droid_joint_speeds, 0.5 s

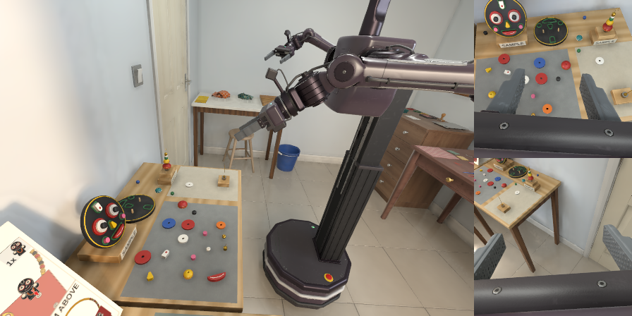R joints 94 127 -70 116 -59 52 -118, 356 -429 488, 63 61 -47, 70 -71 2, 110. L joints 81 109 -83 130 -38 -12 -84, 479 407 346, 77 -5 -64, -12 -99 -7, 61. Torso joints 829. Base. Camera 469 969 566, 3 -88 -47, -99 -8 9

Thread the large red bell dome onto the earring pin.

[0.00, 0.00, 0.00, 0.00, 0.00, 0.00, 0.00, 0.00, -0.33, -0.64, -0.33, -0.46, 0.65, -0.29, -0.16, 0.57, 0.000, 0.000, 0.000, 0.000]
